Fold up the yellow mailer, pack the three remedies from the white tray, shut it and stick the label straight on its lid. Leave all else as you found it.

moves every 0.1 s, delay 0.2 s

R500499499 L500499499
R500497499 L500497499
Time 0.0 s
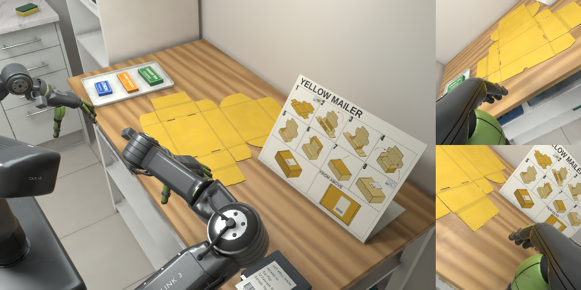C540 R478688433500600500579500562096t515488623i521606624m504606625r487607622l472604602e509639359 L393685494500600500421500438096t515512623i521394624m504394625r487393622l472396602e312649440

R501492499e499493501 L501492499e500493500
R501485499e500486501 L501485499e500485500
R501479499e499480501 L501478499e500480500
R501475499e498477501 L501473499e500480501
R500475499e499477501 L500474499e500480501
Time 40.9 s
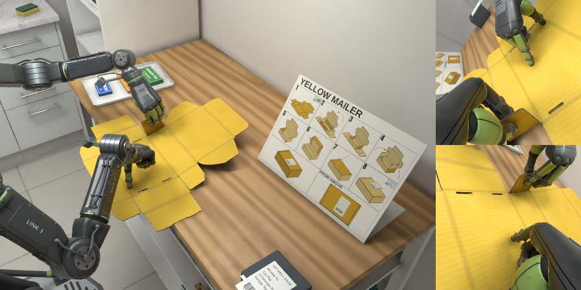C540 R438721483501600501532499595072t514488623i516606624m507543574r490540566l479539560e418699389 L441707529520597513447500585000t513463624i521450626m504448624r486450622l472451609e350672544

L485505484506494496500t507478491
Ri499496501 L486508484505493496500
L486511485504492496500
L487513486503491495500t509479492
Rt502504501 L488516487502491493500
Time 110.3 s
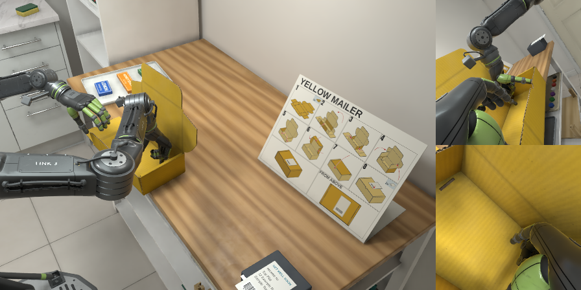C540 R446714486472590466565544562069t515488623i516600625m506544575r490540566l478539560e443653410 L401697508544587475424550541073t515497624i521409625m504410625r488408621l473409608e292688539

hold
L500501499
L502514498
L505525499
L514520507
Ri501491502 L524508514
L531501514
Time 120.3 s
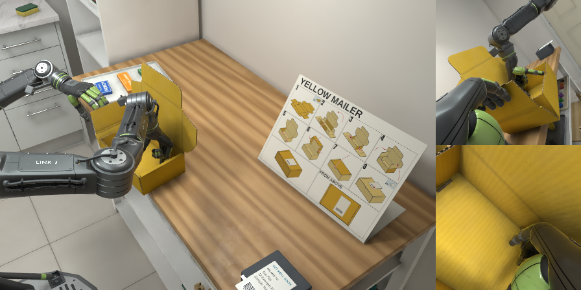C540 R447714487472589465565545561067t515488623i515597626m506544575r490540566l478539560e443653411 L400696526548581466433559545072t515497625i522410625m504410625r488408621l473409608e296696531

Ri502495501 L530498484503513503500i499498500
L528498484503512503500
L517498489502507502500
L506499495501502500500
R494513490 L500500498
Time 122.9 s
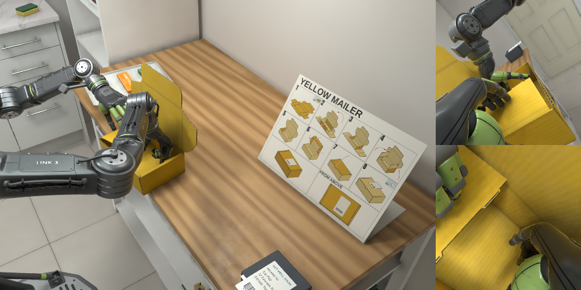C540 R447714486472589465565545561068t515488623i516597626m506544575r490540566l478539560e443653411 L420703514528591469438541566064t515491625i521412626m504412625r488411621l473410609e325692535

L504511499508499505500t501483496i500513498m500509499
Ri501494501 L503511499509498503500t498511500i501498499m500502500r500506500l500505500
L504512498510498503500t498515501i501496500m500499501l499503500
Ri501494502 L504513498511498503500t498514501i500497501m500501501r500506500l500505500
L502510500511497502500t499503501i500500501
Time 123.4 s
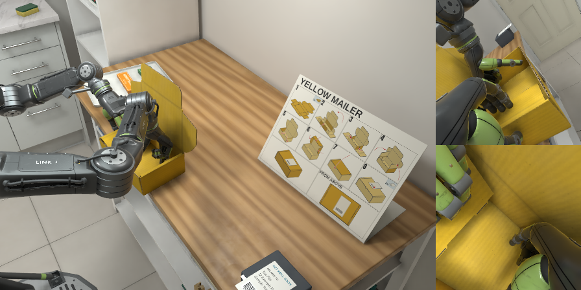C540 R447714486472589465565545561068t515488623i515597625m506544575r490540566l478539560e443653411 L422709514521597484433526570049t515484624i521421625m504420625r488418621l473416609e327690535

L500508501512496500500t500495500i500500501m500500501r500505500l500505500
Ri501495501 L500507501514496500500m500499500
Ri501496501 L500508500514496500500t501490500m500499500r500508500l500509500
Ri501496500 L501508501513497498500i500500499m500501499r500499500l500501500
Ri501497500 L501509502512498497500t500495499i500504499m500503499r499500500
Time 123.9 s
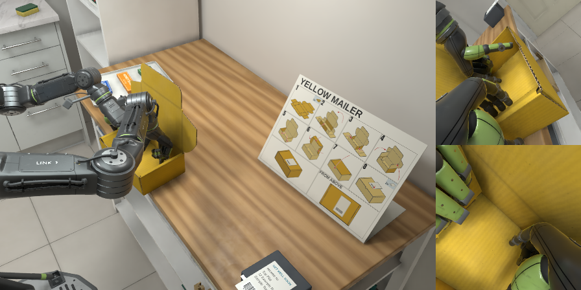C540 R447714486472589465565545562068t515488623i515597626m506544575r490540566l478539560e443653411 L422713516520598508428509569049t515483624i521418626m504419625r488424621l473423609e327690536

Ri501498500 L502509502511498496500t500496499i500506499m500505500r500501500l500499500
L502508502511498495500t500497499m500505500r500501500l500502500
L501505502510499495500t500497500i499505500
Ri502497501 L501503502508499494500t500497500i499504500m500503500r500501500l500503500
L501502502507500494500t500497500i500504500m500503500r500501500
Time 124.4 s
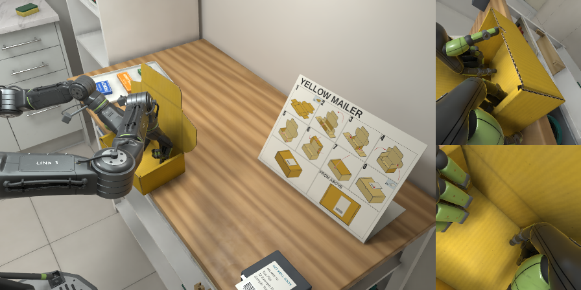C540 R447714486472589465565545562068t515488623i515598625m506544575r490540566l478539560e443653411 L423718518526592529426500568037t515476624i521423625m504424625r488425621l473425609e324692535

Ri502496501 L501502502507500494500i500504500m500503500l500503500
Ri501495501 L501499502506500494500t500497500i500505500m500503500
L500497502504500494500t500495499i500505499m500504499r500501500l500503500
L500496502504500495500t500494498i500506499m500504499
Ri501495501 L500496502504499495500t500494498i500507499m500505499l500502500
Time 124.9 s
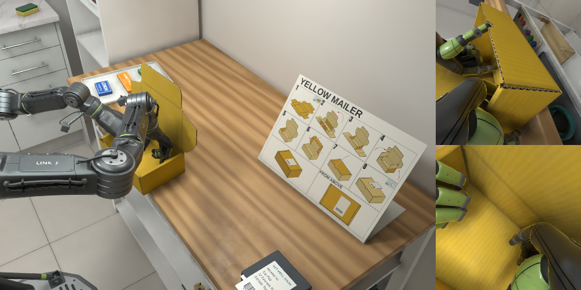C540 R447714486472589465565545562068t515488623i516597626m506544575r490540566l478539560e443653411 L424718519536585538426501568030t516471623i521426625m504427625r488426621l473429609e320694534

L500497503504499494500t500495499i500507499r500501500
Ri501494501 L500497503503500494500t500495499i499507499
L501496504503500495500t500494499i499508499m500505500r500501500l500501500
Ri501494502 L501497503503499496500t500493498i499509498m500505499r500501500l500502500
L501497503503499496500t500492498i500509499m500506499r500502500
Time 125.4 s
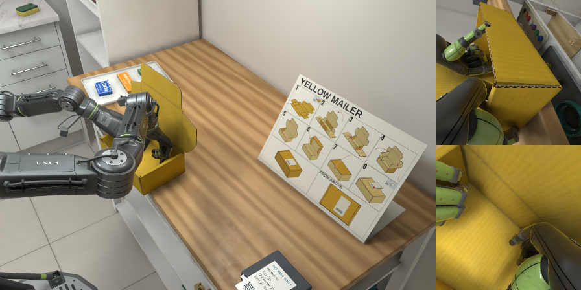C540 R447714486472589465565545562068t515488623i516597625m506544575r490540566l478539560e443653411 L425716520544579543427504568023t516467622i521429625m504429625r488427621l473431609e316695533

L501497503503500496500t500490497i500510498m500506498l500502500
Lt500489497i499511498m500506498r500502500
Ri501495501 L501498503501499499500t500488496i499512497m500507498r500502500l500502500
Ri501496500 Lt500487496i499513497r500502500
Ri501497500 Lt500486495m500508498r500502500
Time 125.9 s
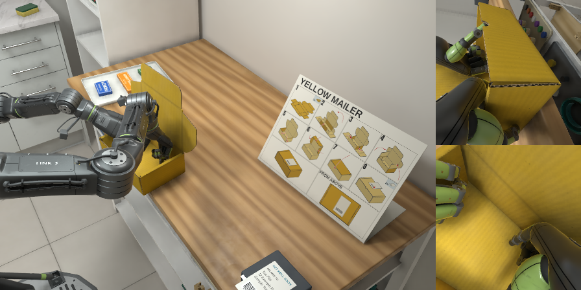C540 R447714486472589465565545562068t515488623i516597626m506544575r490540566l478539560e443653411 L425716521548575546427505568021t517466622i521429625m504430625r488430621l473433609e315696532

Lt500485495i499514497r500502500
Lt500484494m500508498r500502500
Lt500483493i499515496m500509497r500503500
Ri501496501
Ri501495501 Lt500481493i499516496r500503499
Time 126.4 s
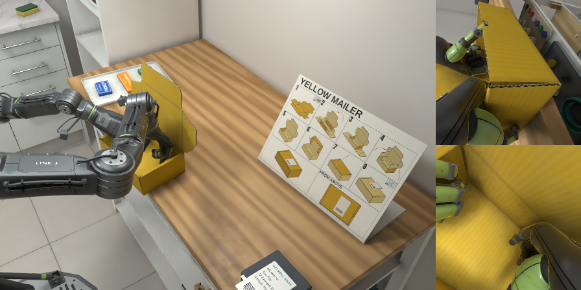C540 R447714486472589465565545562068t515488623i516598625m506544575r490540566l478539560e443653411 L425716521548575546427505568020t517465623i521430625m504431625r488432621l473434609e315696532

Lt500480492m500509497r500503499
Ri501494502 Lt500478491i499517495m500510497l500501500
hold
hold
hold
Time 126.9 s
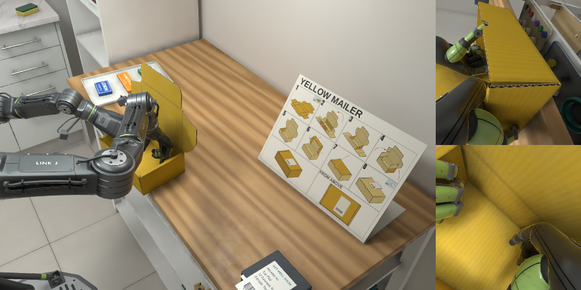C540 R447714486472589465565545562068t515488623i516597626m506544575r490540566l478539560e443653411 L425716521548575546427505568019t516465623i521431625m504432625r488433621l473435609e315696532

hold
Ri501496500 Lt500478491i499515496m500509497r500503500l499501500
Ri501497500
hold
Ri501497501 Lt499479491i499514496m500509497r500504499l500502500
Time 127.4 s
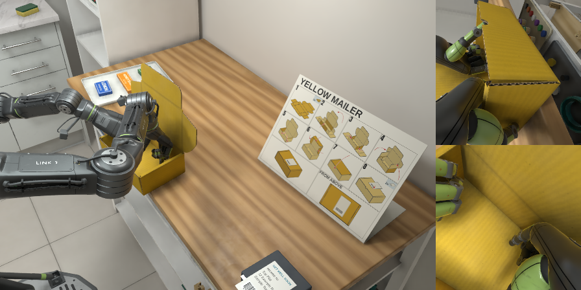C540 R447714486472589465565545562068t515488623i515597626m506544575r490540566l478539560e443653411 L425716521548575546426505567013t517463622i521435624m504435624r487434621l472436609e314696532

hold
Ri501496501
Lt499478491m501508498l501503499
hold
Ri501495501
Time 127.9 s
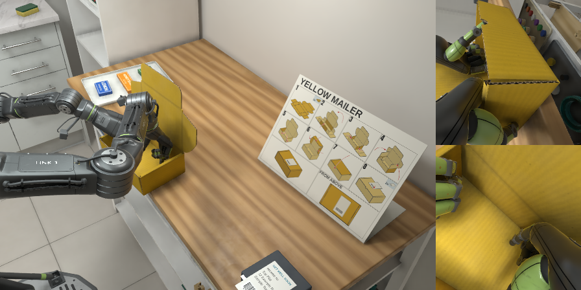C540 R447714486472589465565545562068t515488623i515598626m506544575r490540566l478539560e443653411 L425716521547575547426505567009t517462622i521438624m504437624r487436621l472437609e314696532

hold
Lt498478490i500510497m500508497r501503499l500502500
hold
Ri502494501
Ri502494502 Ll500503499
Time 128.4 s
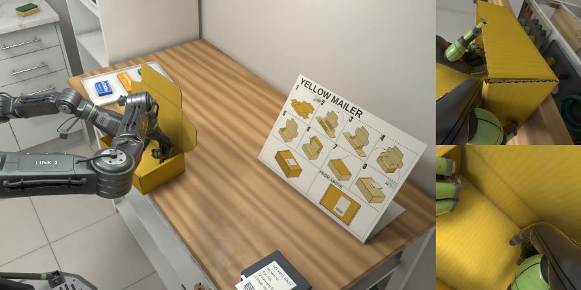C540 R447714486472589465565545562068t515488623i515597626m506544575r490540566l478539560e443653411 L424716522547575547426504567006t517460622i521440624m504438624r488436621l472436609e314696532

hold
hold
Lt498478490m500507498l501503500
Ri502496501
Lt499478490
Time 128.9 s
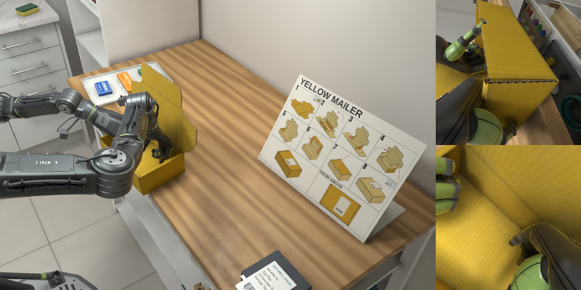C540 R447714486472589465565545561067t515488623i515597626m506544575r490540566l478539560e443653411 L424716522547575547426504567005t516460622i521441624m504439624r488437621l472437609e314696532

Ri502497500
Ri502498500 Ll500504499
Ri502499500
hold
Ri502498501 Lm500507497
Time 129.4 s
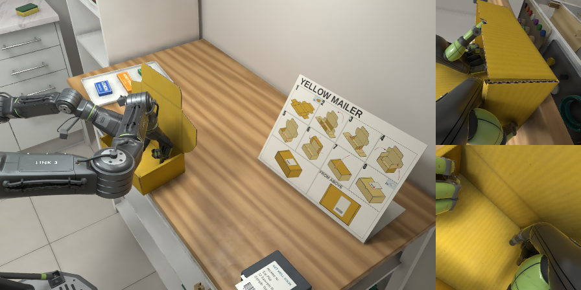C540 R447714486472589465565545561068t515488623i515598626m506544575r490540566l478539560e443653411 L424716522547575547426504567005t516460622i521442624m504439625r488437621l472437609e314696532

hold
Ri502497501
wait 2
L503500500502500498500t498481491i499506498r500502500
L504503501505501498500t497485494i499504499m500505498r500501500
L505505501506501498500t497488495i500502499
L505507502506501498500t497490497i500502500m500504499
L505508502505500498500t498491497i500501500m500503499l501502500
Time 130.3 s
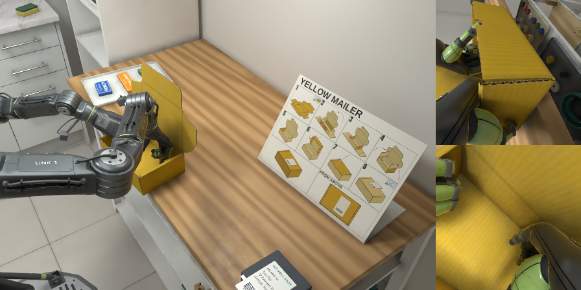C540 R447714486472589465565545561068t515488623i515599625m506544575r490540566l478539560e443653411 L425717522549571550427502569005t514461622i521441624m504440624r488437621l472438609e314696532

L504509502504500498500t499491497
Ri502495501 L503511502504500497500t503490497i500504499
L502512502504500497500t503491497i500503499m500502500
L502513501504500497500
Ri502494502 L502514501t502491497r500499500
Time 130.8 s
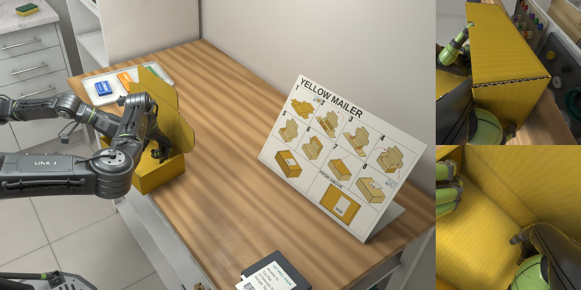C540 R447714486472589465565545561069t515488623i515599625m506544575r490540566l478539560e443653411 L426717522552567553428501569006t514462623i521442624m504440624r488438621l473439609e314697531

Ri502493502 L501515501504500498500t502491497
L501515502504500497500
Lt502491497
hold
hold
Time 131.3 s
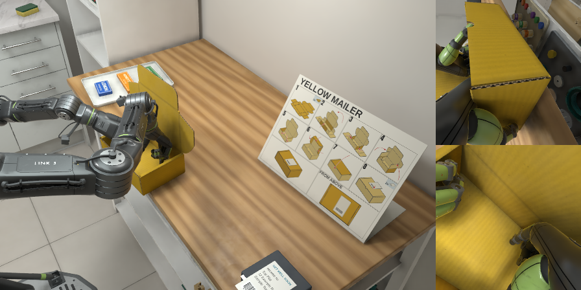C540 R447714486472589465565545561068t515488623i516599626m506544575r490540566l478539560e443653411 L426717522552566554427501569006t515463623i521442624m504441625r488437621l473440609e313697531

hold
hold
hold
hold
hold
hold
hold
Lt501492497
hold
hold
L501515502
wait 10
Ri502494501
hold
hold
Ri501494502
Ri501493502
hold
hold
R496501497499494502500 L501512502502500499500
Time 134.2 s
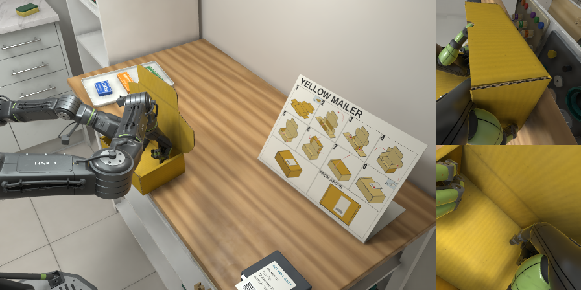C540 R447714486472589465565545561068t515488623i515599626m506544575r490540566l478539560e443653411 L426717522552566554427501569006t514463623i521442624m504441625r488437621l473440609e314697531

R495489499503489499500 L501508501500500501500
R497476501507490495500i501498500 L501504501500499501500t502491497
R499470498509492492500i499510498 L501500501499499501500
R501471491510495489500i499512497 L500499500t503491498
R503473484510497487500i499510497
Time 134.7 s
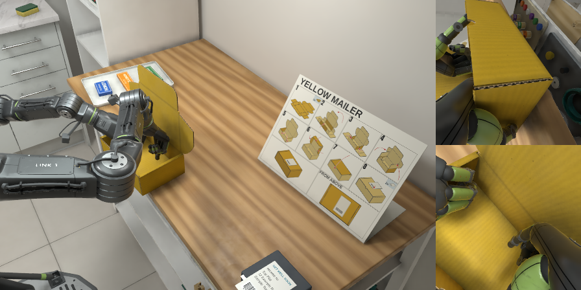C540 R446706486484594470558534574067t515488623i516595626m506544575r490540566l478539560e445650405 L426717522549570553427500568006t513462623i521442624m504440625r488437621l473440609e315697531

R509477476509499489500e505487462
R517482469507499491500e502490460 L499500498500500500500i500503499m500503499
R526488464504499493500e499494457 Li500504499
R530493460502500495500e496496455 L500500500
R528495455503502497500e492497451 L504500508500501499500t502491497
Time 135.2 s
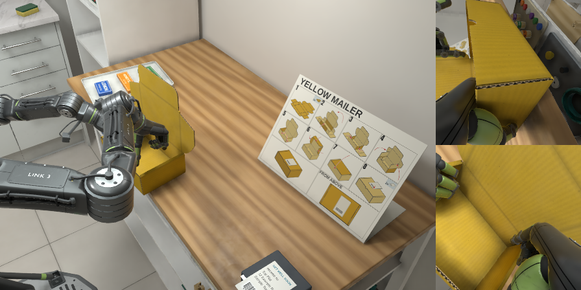C540 R454696473503599484560511579070t515488623i515601625m506544575r490540566l478539560e447645384 L426717522548570553427499568006t514462623i521442624m504440625r488437621l473439609e315697531

R521496451504503497500e487497446 L508500518500502500500m501504499
R512497449506504497500e481495443 L513501529500503500500e508488513
R506497446507505498500 L516501536500503500500
R502498445508506498500 L517501538500504500500
R501496449508506498500 L517501539500504500500
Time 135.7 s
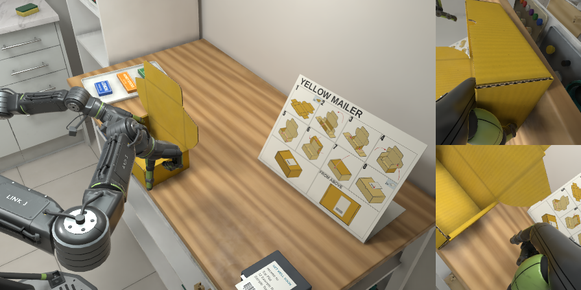C540 R465694447508599493565500576070t515488623i515601625m506544575r490540566l478539560e438643355 L432717533550570551429500571006t514462623i521442624m504440625r488437621l473439609e318692536

R500498469504504499500 L517501538499504500500
R499499490501502500500 L517501538499503500500
L515501534500503499500
L511501525
R499499500 L505501513
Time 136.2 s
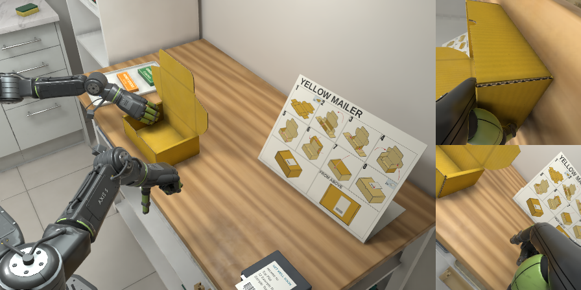C540 R465693433510600500570493571070t515488623i515601625m506544575r490540566l478539560e429640340 L441717552554570547434500575006t514462623i521442624m504440625r488437621l473439609e326682543

L500501503500501500500
hold
hold
hold
hold
R498499500
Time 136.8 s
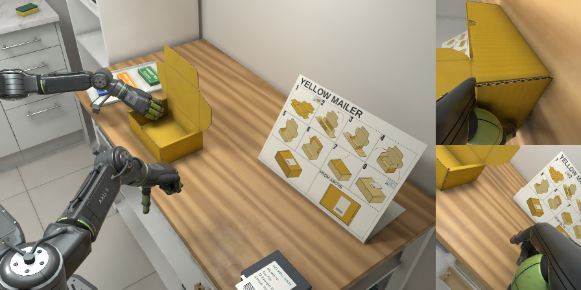C540 R465693433510600500570493571070t515488623i515601625m506544575r490540566l478539560e429640340 L443717555554570546435500576006t514462623i521442624m504440625r488437621l473439609e328681544

R497499499
hold
R498498500
hold
hold
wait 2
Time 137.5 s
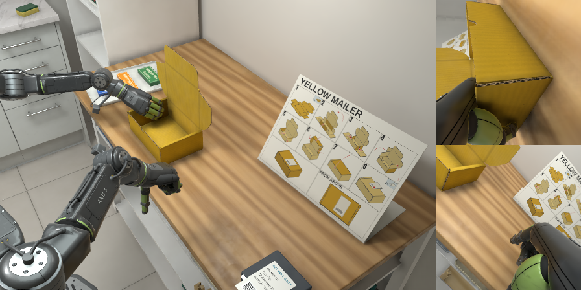C540 R465693432510600500570493571070t515488623i515601625m506544575r490540566l478539560e428640340 L443717555554570546435500576006t514462623i521442624m504440625r488437621l473439609e328681544

L499499500
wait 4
Lt501495499i500502500m500502499
Lt500499500i500501500m500501500
Lt500502500i500498500m500498500r500498500l500498500
Lt500504500i500496500m500496500r500496500l500497500
Lt500509500i500490500m500491500r500491500l500491500
Lt501511501r500495501l500491500
Lt501508501r500498501
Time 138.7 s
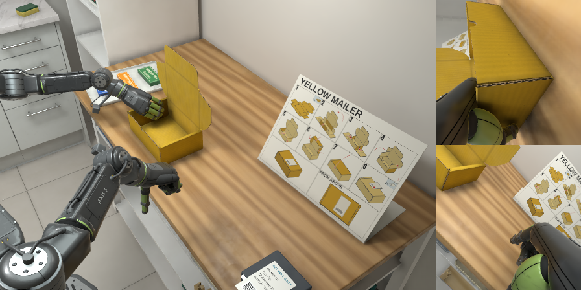C540 R465693432510600500570493571070t515488623i515601625m506544575r490540566l478539560e428640340 L443717555554570546435500576012t514465623i521439625m504438625r488434621l473437609e328681544

Li500498501
hold
hold
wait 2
L496492499499499502500t501503500i500497500m500497500r499497500l499497500
L492477496495499506500
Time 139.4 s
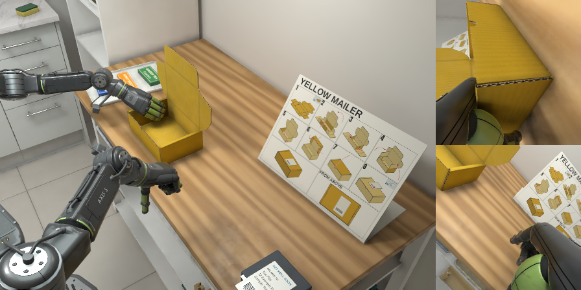C540 R465693432510600500570493571070t515488623i515601625m506544575r490540566l478539560e428640340 L443717555554570546435500576029t514475625i521431626m504431626r488430622l473429609e328681544

L489464494492499508500t500506500i500495500m500495500r500495500l500495500
L488459494491499510500t500504500r500497500
L486461496490497510500t500507500i500494500m500494500r500494500l500494500
L485466499489494508500t500505500
L483471504489491507500t500508500i500493500m500493500r500493500l500494500
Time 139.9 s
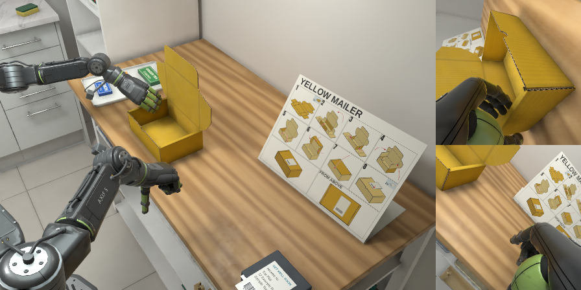C540 R465693432510600500570493571070t515488623i515601625m506544575r490540566l478539560e428640340 L438702553544581538434500575039t515480625i521426626m504426626r488426622l473424609e329673549

L481475507488488506500r500495500l500495500
L480478509488487506500t500508500i500492500m500492500r500492500l500492500
L480479510488487506500l500496500
L480479510488487505500t500508500i500492500m500492500r500492500l500495499
L480480510488486505500l500497499
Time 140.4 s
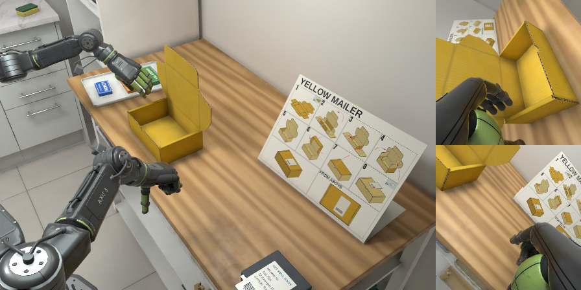C540 R465693432510600500570493571070t515488623i515601625m506544575r490540566l478539560e428640340 L428689555527593526420506560059t515490625i521416626m504416626r487416622l472413609e326667553

L482484510489486505500
L488491511492485503500
L492498512495483503500
L493500511496483502500
L494500510496483502500
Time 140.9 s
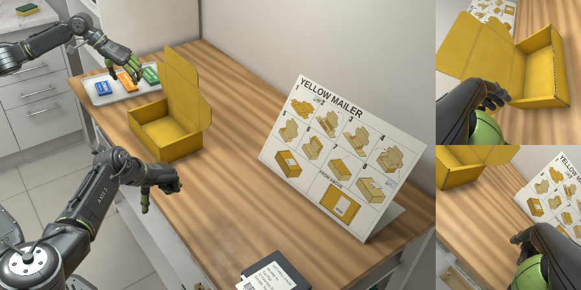C540 R465693432510600500570493571070t515488623i515601625m506544575r490540566l478539560e428640340 L419682560514598513407509535072t515497625i521410626m504410626r487409622l473410608e321664555

L494500511495483502500
L493500511495483502500
L493500511496483503500
L493500511496483503500
L493500511496483502500
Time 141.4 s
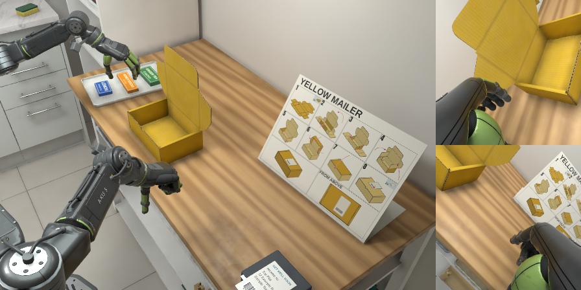C540 R465693433510600500570493571070t515488623i515601625m506544575r490540566l478539560e428640340 L416683566506599508400506502072t515497625i521410626m504410626r487409622l473410608e319663556

L493500511496483502500
L493500511496483502500
L495499509496487502500e501497501
L497499504498493501500e501497501
Le500498501
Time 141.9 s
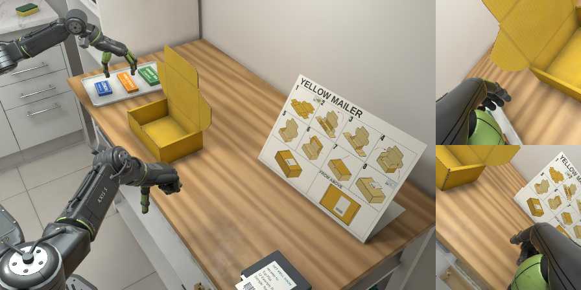C540 R465693433510600500570493571070t515488623i515601625m506544575r490540566l478539560e428640340 L412683572501600501404501471072t515497625i521410626m504410626r487409622l473410608e319662556

hold
hold
R499499500
Ri501504499m500500504r500500501
Ri503504499m499501520r500498512l501498505
Ri504504499m498522541r499509538l501500525
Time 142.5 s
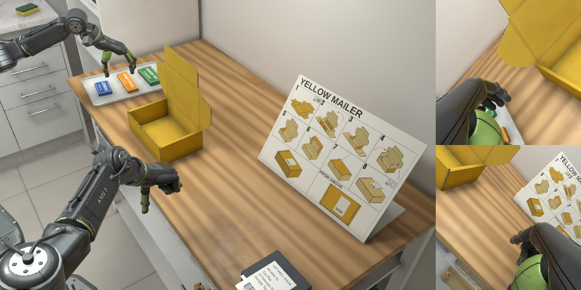C540 R465693433510600500570493571070t515488623i515601625m506543575r490540566l478539560e428640340 L412683572500600500405500467072t515497625i521410626m504410626r487409622l473410608e319662556

Ri504502500m498555545r497545553l497523546
Ri503501500m499554529r498561542l492558539
Rm500537509r499552517l492562517
Rm500518500r500527501l497540498
Rr500513498l500517494
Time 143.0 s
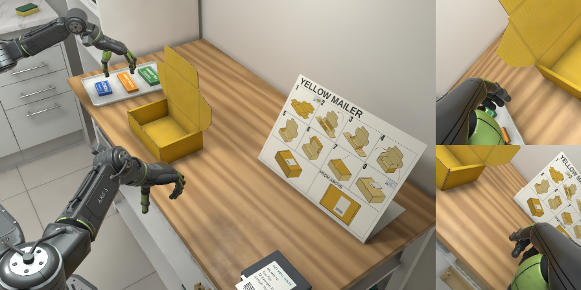C540 R465693433510600500570493571096t515488623i521606624m504594626r487587624l474576610e428640340 L412683572500600500405500468072t515497625i521410626m504410626r487409622l473410608e319662556

Rl500506497
hold
B504500500
B514500500
L500500501 B527500500
